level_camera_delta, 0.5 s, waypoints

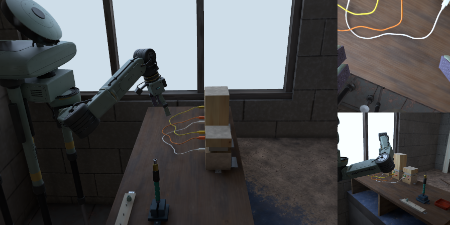R -50 569 1299, 24 97 8, 35 -1 -94, 120. Base. Camera 768, -2 41 91, 100 5 0

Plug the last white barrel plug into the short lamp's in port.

done
